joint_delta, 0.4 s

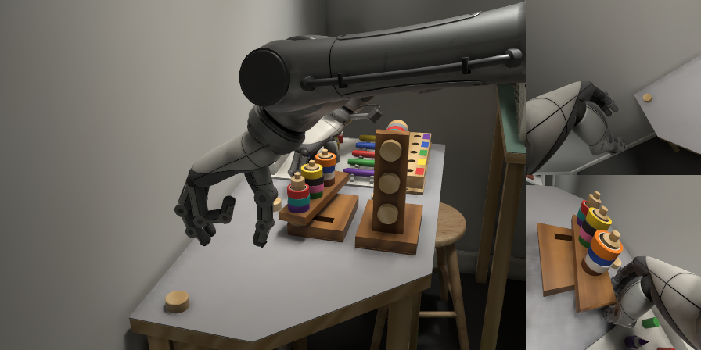R joints 49 40 -47 103 -128 68 -159, 584 -37 18, -1 0 -100, 77 64 0, 34, tips 14 25 134, 25 76 136, 7 75 135, -11 44 67. L joints 114 105 -122 101 -87 43 -158, 558 501 208, 0 0 -100, -100 -8 0, 53, tips 13 -16 134, 26 -85 136, 7 -85 136, -11 -43 71. Torso joints 660. Base. Camera 317 1044 558, 31 -85 -42, -95 -32 -5

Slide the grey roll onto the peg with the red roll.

R546482516464533527479485t501512497i499493498m500495499r500501495 L499500499499501499499500t500500500i500501500m500501500r500500500 B500500500
